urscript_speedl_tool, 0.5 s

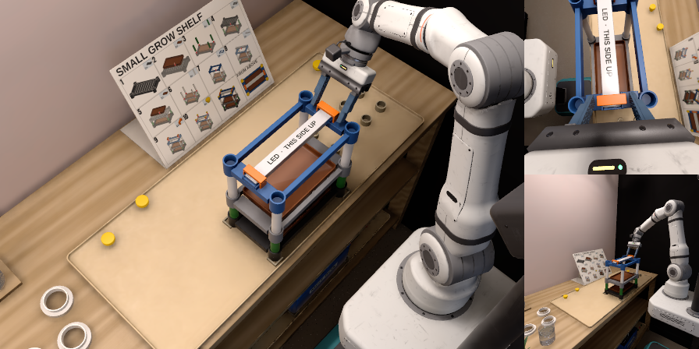R 151 1002 841, -34 87 -37, -73 0 68, 63. Base. Camera 1286, 0 83 55, 100 0 0

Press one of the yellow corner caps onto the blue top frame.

speedl(in_tool([0.029, 0.002, -0.059, 0.00, 0.00, 0.00]), a=5)
rq_move(109)
set_base([0.000, 0.000, 0.000])
